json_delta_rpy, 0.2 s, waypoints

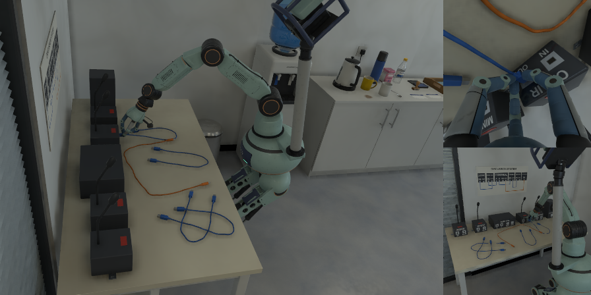R 637 -142 799, 51 4 -86, 82 30 50, 9, tips 0 -11 144, 17 9 147, -7 -2 142. Base. Camera 824 1492 1821, -34 -77 -54, -94 31 14

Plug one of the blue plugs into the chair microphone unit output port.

{"arm": {"position": {"x": 14.3, "y": 1.2, "z": 0.1}, "rotation": {"roll": 0.3, "pitch": -0.6, "yaw": 0.1}, "grip": 0.15, "thumb": {"thumb_x": 0.0, "thumb_y": 24.5, "thumb_z": -15.6}, "index": {"index_x": -34.4, "index_y": -18.7, "index_z": -26.9}, "middle": {"middle_x": 27.0, "middle_y": -9.1, "middle_z": -22.9}}, "base": {"forward": 0.3, "left": 0.0, "turn_left": 0.0}}
